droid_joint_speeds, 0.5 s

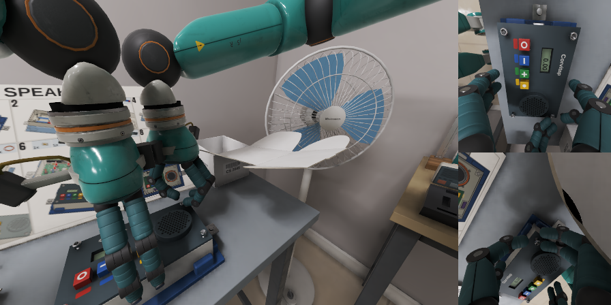R joints 88 59 -88 112 -93 76 43, 404 -179 56, -3 -5 -100, -88 -47 5, 16, tips 0 -17 129, 12 15 130, -12 16 131. L joints 97 19 -85 91 -91 76 81, 370 -88 62, -2 -2 -100, 98 -18 -1, 113, tips 0 66 145, 12 -64 147, -12 -64 147. Torso joints 481. Base. Head -46 22. Camera 173 -67 254, 64 -67 -37, -72 -69 0

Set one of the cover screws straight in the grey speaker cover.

[0.00, 0.00, 0.00, 0.00, 0.00, 0.00, 0.00, 0.87, 0.000, 0.000, 0.000, 0.000, 0.000, 0.000, 0.000, 0.000, 0.000, 0.05, 0.02, 0.04, 0.02, 0.05, 0.04, 0.00, 0.11, 0.000, 0.000, 0.000, 0.000, 0.000, 0.000, 0.000, 0.000, 0.000, 0.000, 0.000, 0.000, 0.000, 0.00, 0.00]
